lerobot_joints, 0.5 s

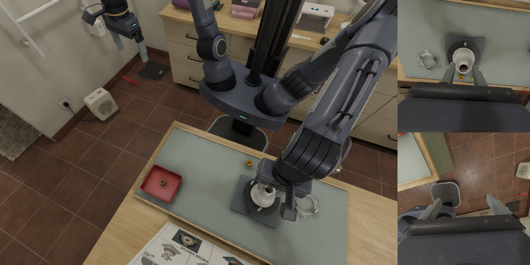R joints 8 1 6 85 -20 92 -3, 381 -337 280, 0 0 -100, 0 -100 0, 110. L joints -11 26 -14 82 -14 72 14, 504 267 151, 0 0 -100, 20 -98 0, 40. Torso joints 473. Base. Camera 722 190 662, -43 -32 -84, -57 82 -2
{"right_j1.pos": 7.8, "right_j2.pos": 1.3, "right_j3.pos": 5.5, "right_j4.pos": 85.3, "right_j5.pos": -20.2, "right_j6.pos": 92.4, "right_j7.pos": -3.3, "right_grip.pos": 100, "left_j1.pos": -11.0, "left_j2.pos": 25.9, "left_j3.pos": -14.5, "left_j4.pos": 82.3, "left_j5.pos": -14.5, "left_j6.pos": 72.2, "left_j7.pos": 13.7, "left_grip.pos": 36, "t1.pos": 473.4, "forward.pos": 0.0, "left.pos": 0.0, "turn_left.pos": 0.0}

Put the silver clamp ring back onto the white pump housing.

{"right_j1.pos": 7.8, "right_j2.pos": 1.3, "right_j3.pos": 5.5, "right_j4.pos": 85.3, "right_j5.pos": -20.2, "right_j6.pos": 92.4, "right_j7.pos": -3.3, "right_grip.pos": 100, "left_j1.pos": -6.8, "left_j2.pos": 19.8, "left_j3.pos": -15.9, "left_j4.pos": 83.7, "left_j5.pos": -15.1, "left_j6.pos": 74.7, "left_j7.pos": 6.9, "left_grip.pos": 73, "t1.pos": 473.4, "forward.pos": 0.0, "left.pos": 0.0, "turn_left.pos": 0.0}
